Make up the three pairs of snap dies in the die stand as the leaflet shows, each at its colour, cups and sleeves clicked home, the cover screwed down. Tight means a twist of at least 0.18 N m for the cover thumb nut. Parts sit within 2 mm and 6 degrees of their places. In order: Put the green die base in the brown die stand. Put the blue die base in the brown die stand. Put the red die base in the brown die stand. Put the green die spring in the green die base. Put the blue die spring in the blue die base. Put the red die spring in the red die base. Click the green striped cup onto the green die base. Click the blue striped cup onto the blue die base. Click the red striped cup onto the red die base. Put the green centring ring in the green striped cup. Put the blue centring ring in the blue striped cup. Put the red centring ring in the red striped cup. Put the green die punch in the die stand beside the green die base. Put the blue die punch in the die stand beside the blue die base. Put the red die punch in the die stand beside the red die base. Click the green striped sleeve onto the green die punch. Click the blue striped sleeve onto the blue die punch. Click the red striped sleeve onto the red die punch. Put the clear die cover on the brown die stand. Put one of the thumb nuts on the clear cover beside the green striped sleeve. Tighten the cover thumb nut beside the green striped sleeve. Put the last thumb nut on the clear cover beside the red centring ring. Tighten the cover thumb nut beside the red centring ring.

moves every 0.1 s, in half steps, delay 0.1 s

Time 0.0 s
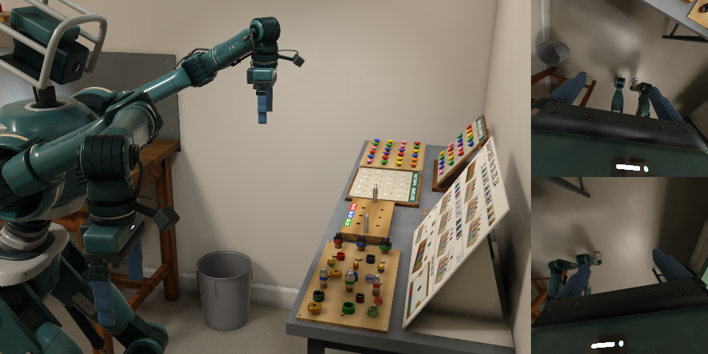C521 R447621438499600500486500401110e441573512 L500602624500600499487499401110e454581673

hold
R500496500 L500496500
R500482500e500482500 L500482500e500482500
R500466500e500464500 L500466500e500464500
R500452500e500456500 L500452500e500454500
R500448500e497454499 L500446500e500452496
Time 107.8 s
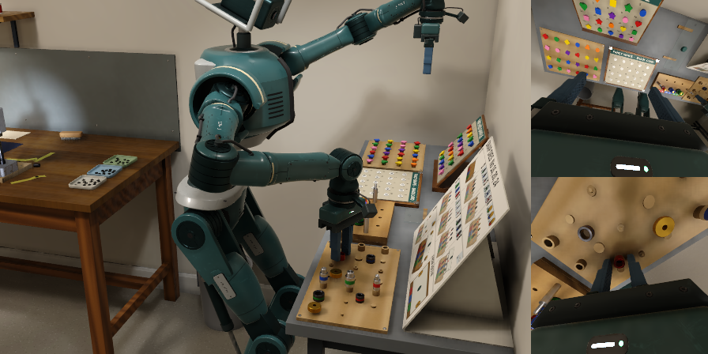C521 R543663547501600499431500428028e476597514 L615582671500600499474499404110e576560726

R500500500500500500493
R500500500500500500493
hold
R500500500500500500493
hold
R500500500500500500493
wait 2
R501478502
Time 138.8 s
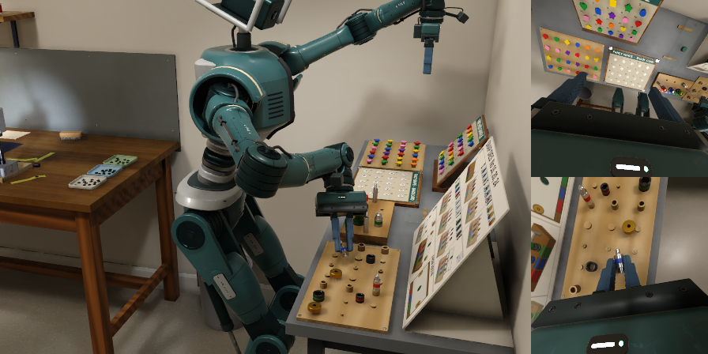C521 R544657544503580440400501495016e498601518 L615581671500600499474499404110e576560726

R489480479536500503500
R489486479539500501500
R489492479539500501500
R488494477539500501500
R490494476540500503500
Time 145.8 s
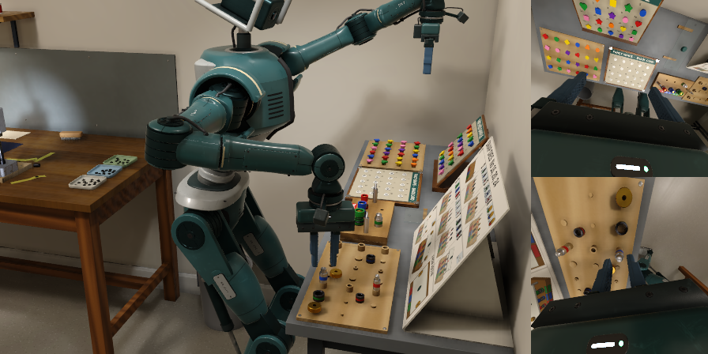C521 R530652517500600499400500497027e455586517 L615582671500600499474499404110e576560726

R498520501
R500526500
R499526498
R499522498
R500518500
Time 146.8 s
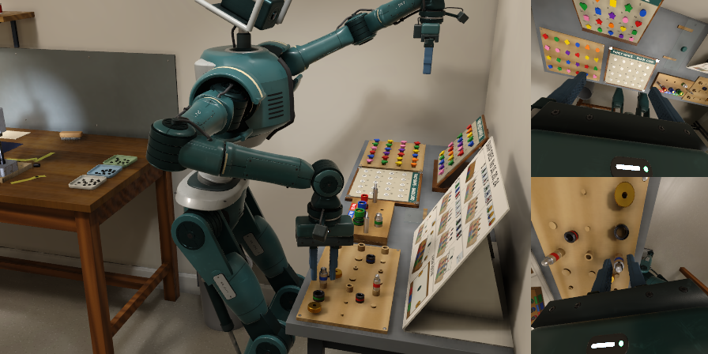C521 R529660517500600499400500497027e456587517 L615582671500600499474499404110e576560726

R500500500
R500500500500500500493
R500500500500500500493
hold
R498500501500500500493
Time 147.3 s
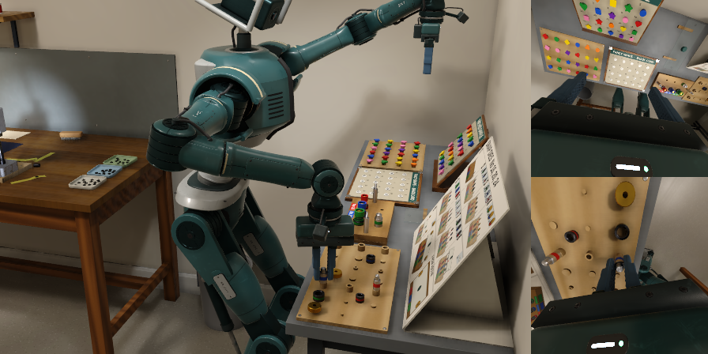C521 R530660517500600499400500496016e456587517 L615582671500600499474499404110e576560726

hold
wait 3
R498480501
R499456503
R505440511
R514436523
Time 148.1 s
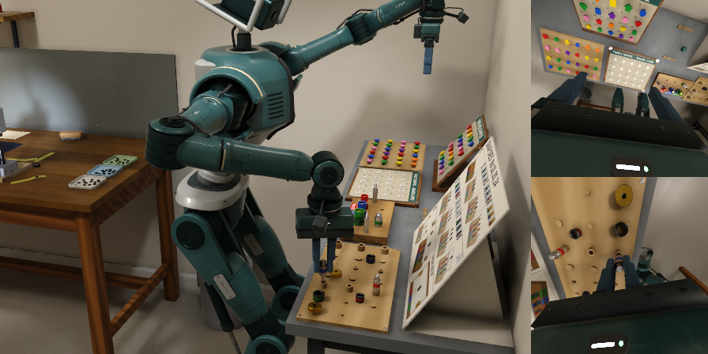C521 R529654518500600499400500497016e455586517 L615582671500600499474499404110e576560726

R529442549
R541452574
R546466587
R549474592e580510489
R551480592e590506493
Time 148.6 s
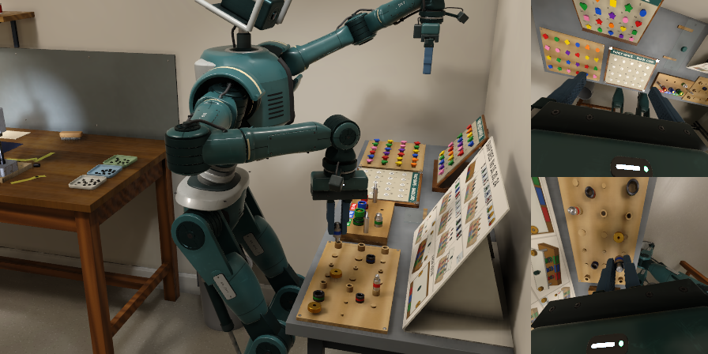C521 R539641535500600499400500497016e465588515 L615582671500600499474499404110e576560726

R551484594
R549490594
R552494595
R552500595
R551504594
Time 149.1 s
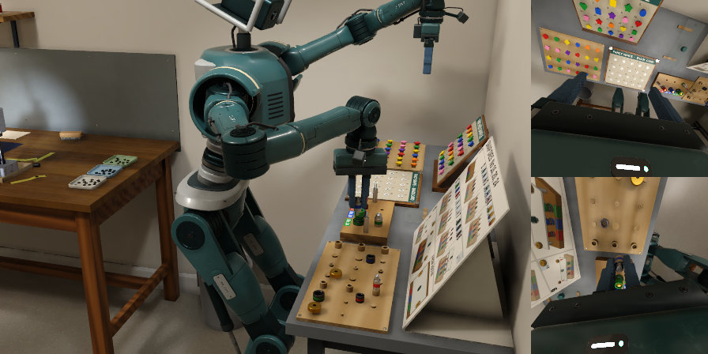C521 R554637560501600499400501497016e491591515 L615581671500600499474499404110e576560726

R549508594e601506541
R549514594e598506549
R550524590e588510552
R545534583
R536544567
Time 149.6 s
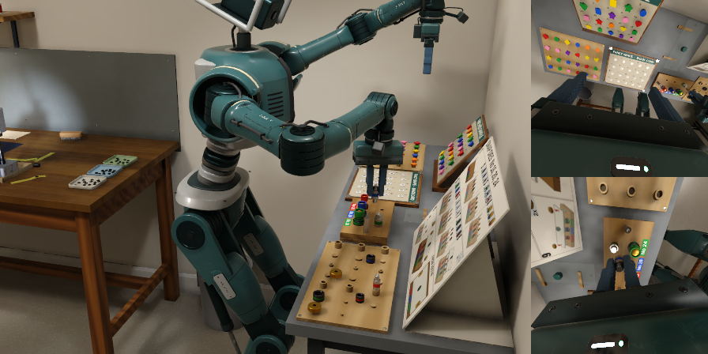C521 R568642585500600499400500497016e518593526 L615582671500600499474499404110e576560726

R524550548
R514544524
R505532507500500500500
R500516500
R500506500
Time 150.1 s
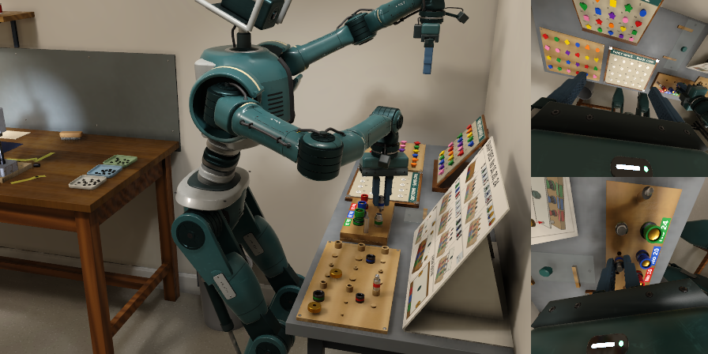C521 R573652594500600499400500497016e528599534 L615582671500600499474499404110e576560726

hold
hold
R500506500
R500512500
R500514500
R500510500
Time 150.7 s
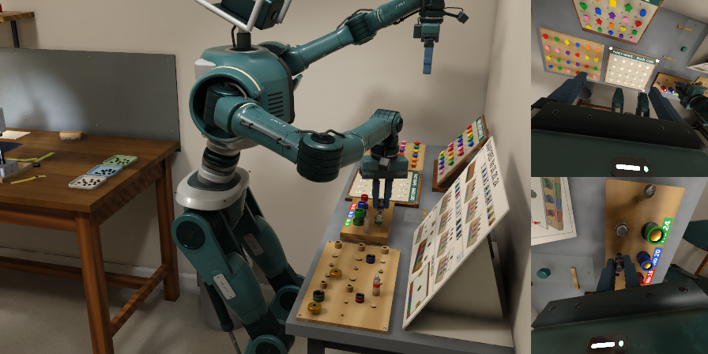C521 R573654594501600499400501497016e528600534 L615582671500600499474499404110e576560726

R500508500
R500508500
R500508500
R500510500
R500512500
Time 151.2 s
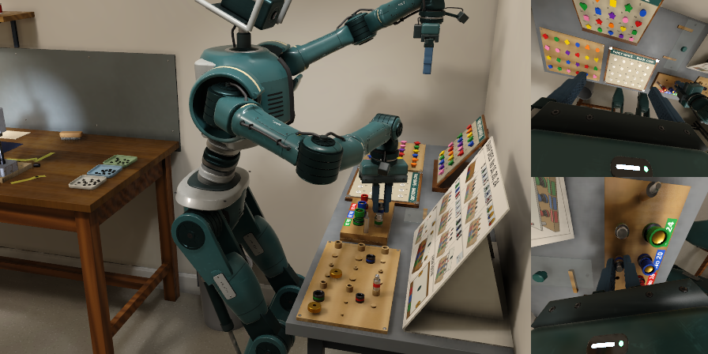C521 R573657594501600499400501497016e527601534 L615582671500600499474499404110e576560726

R500512500
hold
R500502500
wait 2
R500502500500498500515
R500502500500500500508
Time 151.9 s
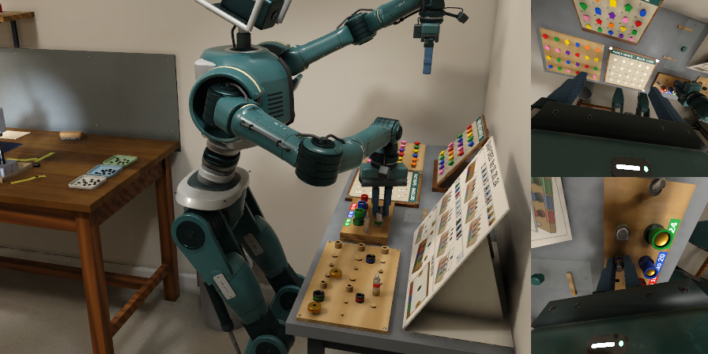C521 R573659594501600499400501497016e527602534 L615582671500600499474499404110e576560726

R500502500500500500500
hold
hold
hold
R500478500
R500456500
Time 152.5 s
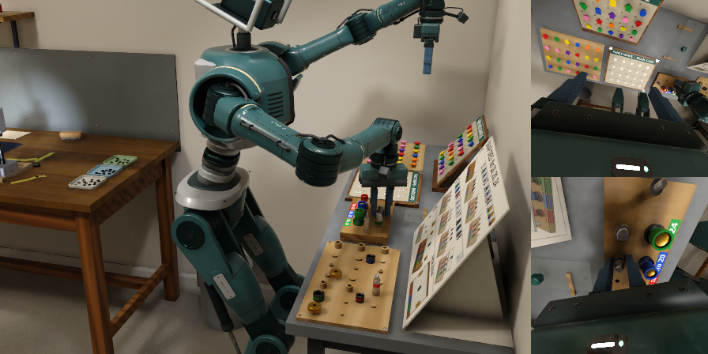C521 R573659594500600499400500496024e527602534 L615582671500600499474499404110e576560726

R499446498
R499446492
R494458470
R490472444
R484484418500498500500
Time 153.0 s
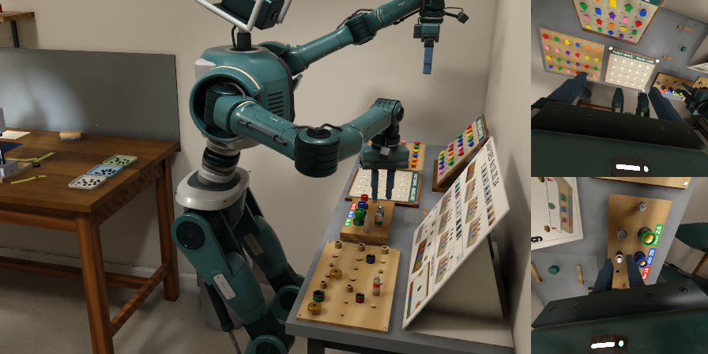C521 R572646589501600499400501496024e526597532 L615582671500600499474499404110e576560726

R481488402
R481494395500498500500
R482498397500498500500
R482500397500498500500
R482502397500498500500
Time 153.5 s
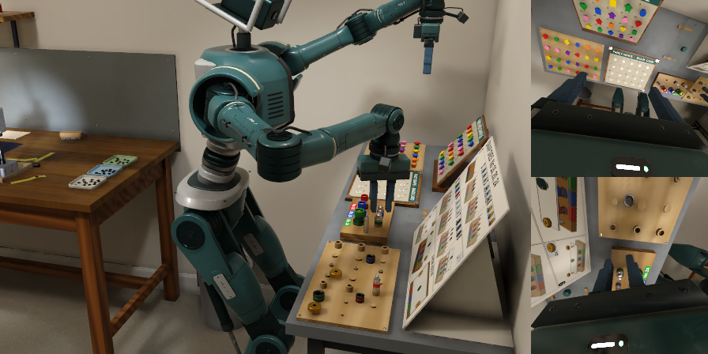C521 R567644565501600499400501495024e507594520 L615582671500600499474499404110e576560726

R481504395500498500500
R481504395500498500500
R481506395
R481510395498498501500
R482512397
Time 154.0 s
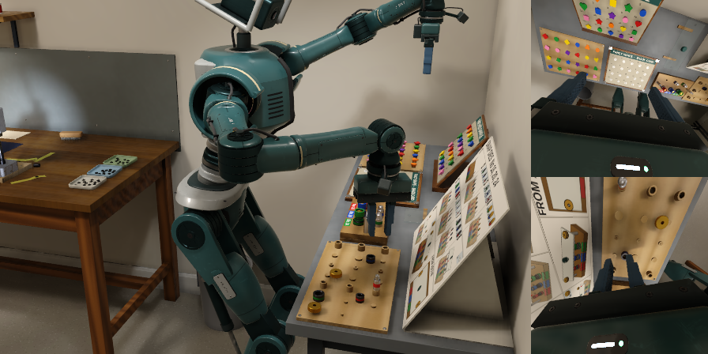C521 R561645534501600500400501493024e489593515 L615582671500600499474499404110e576560726

R483514401500498500500
R484518414499498498500
R486520430e480494498
R493522455e493494499
R498520479
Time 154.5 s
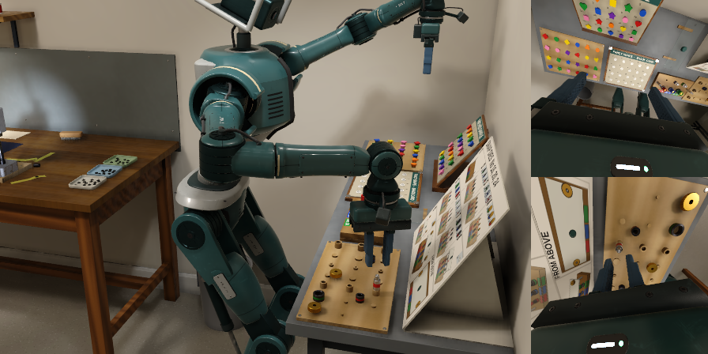C521 R556650511501600500400501491024e480592514 L615581671500600499474499404110e576560726

R500512494
R499504498
hold
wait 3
R500510500
R500518500
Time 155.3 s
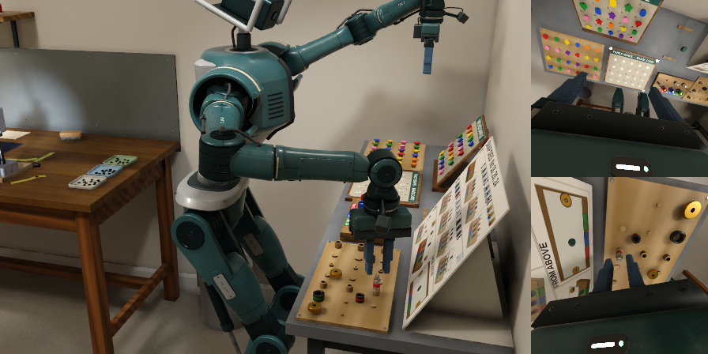C521 R556652510501600499400501491024e480592514 L615582671500600499474499404110e576560726

R500524500
R500526500
R500524500
R500518500
R500512500
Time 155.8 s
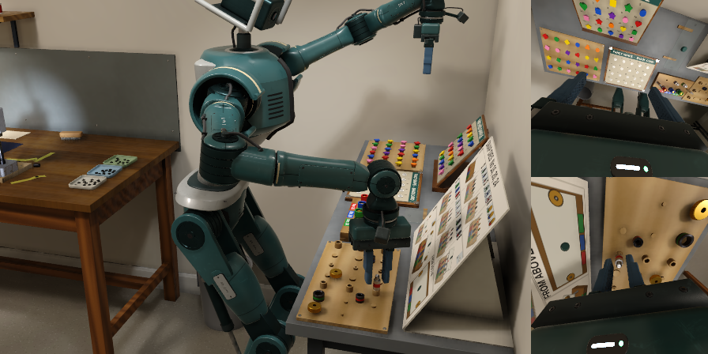C521 R556658510501600499400501491024e480593514 L615582671500600499474499404110e576560726

R500506500
R500502500
hold
R500500500500500500493
hold
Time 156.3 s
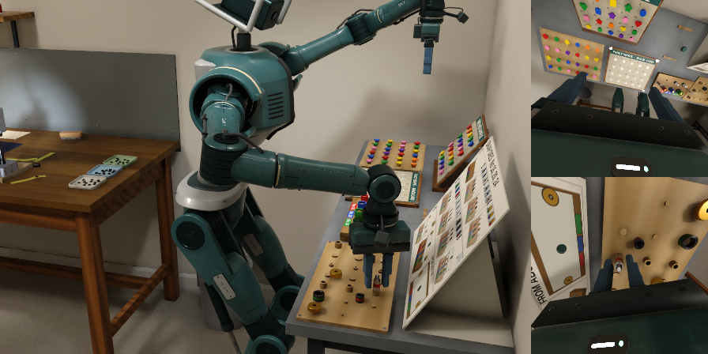C521 R556660510501600499400501491024e481594514 L615582671500600499474499404110e576560726

R500500500500500500493
R500500500500500500493
hold
R500500500500500500495
hold
R500500500500500500495
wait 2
R500480500
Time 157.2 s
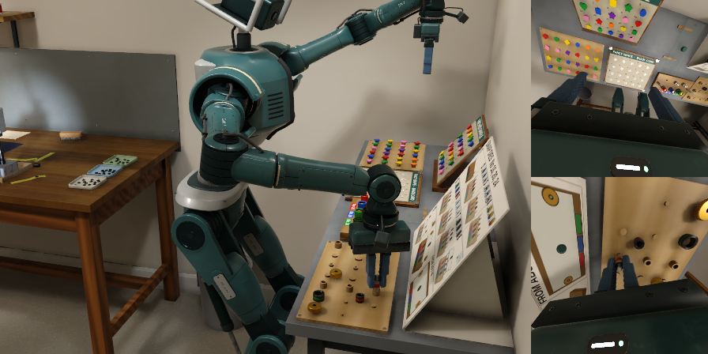C521 R556660510501600499400501491013e481594514 L615582671500600499474499404110e576560726

R501460502
R501450508
R504454520
R510460550
R515466578501498502500
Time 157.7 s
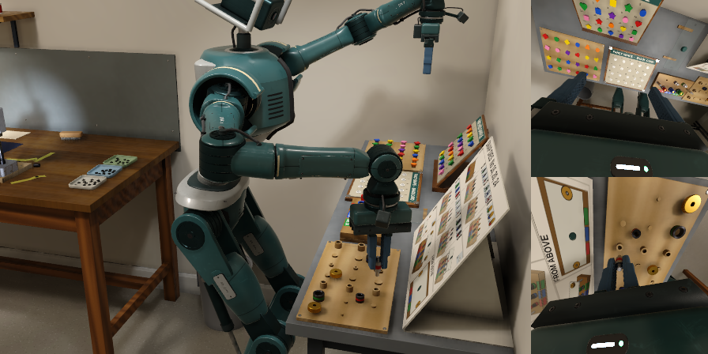C521 R556650512501600499400501491013e480592514 L615582671500600499474499404110e576560726

R517472595
R519478600
R520482602
R521484604
R521486604e560496514
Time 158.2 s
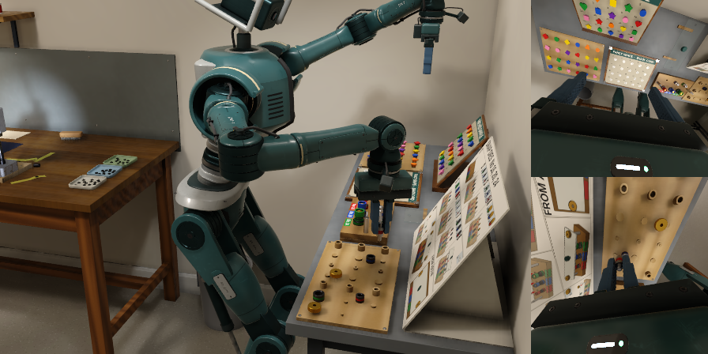C521 R562643539501600499400501490013e489592515 L615582671500600499474499404110e576560726

R519488605
R519490605
R519494605
R521496604
R521500604
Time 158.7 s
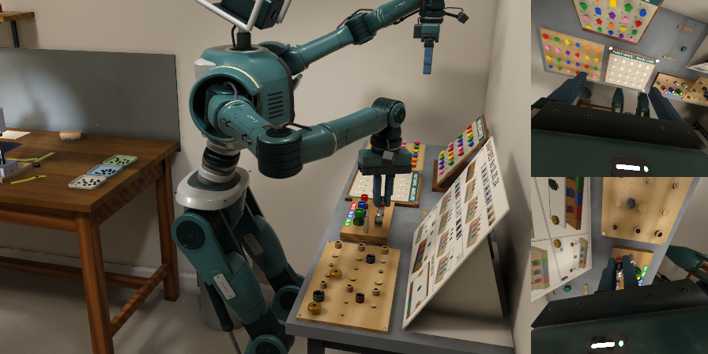C521 R568640568501600499400501490013e507592520 L615582671500600499474499404110e576560726

R521504604500500500500
R519510605
R518518603
R518526596e564506562
R516538576500500500500e546514550
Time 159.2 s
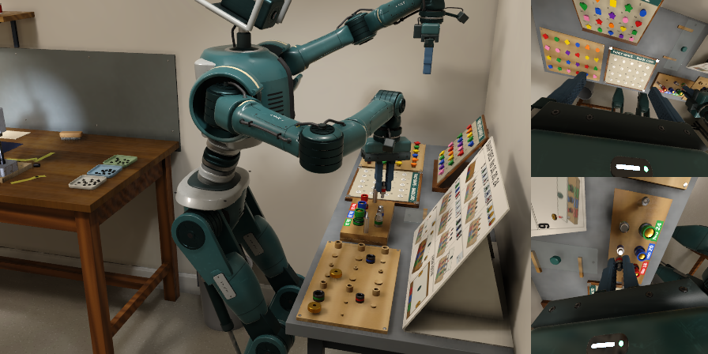C521 R574643596501600499400500490013e528595534 L615582671500600499474499404110e576560726

R512544556e531522539
R506542530
R503530512
R499516503
R500504500
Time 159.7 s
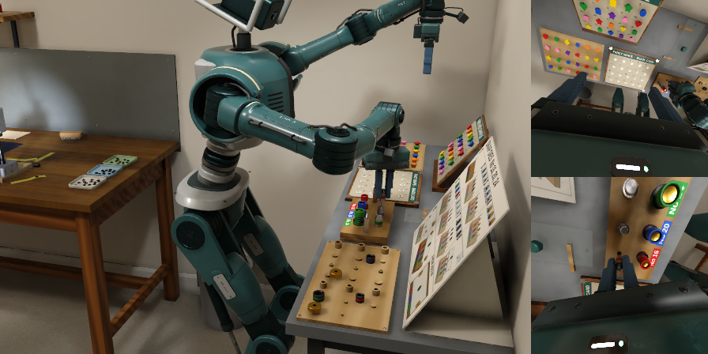C521 R577653606501600499400500491013e536599543 L615581671500600499474499404110e576560726

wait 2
R499506498
R499514498
R500514500
R500510500
R500508500
